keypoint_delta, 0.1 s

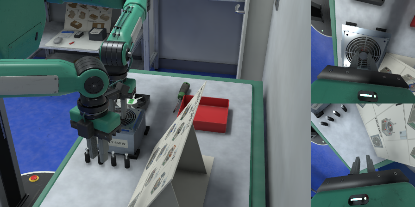R -138 591 748, 1 100 0, 86 -1 -51, 20. L -121 678 1067, 0 100 0, 98 0 -22, 24. Base. Camera 795, 0 52 86, 100 0 0

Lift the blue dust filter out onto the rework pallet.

R500501506500500499501500500 L500493500477501505524501494 B500500500
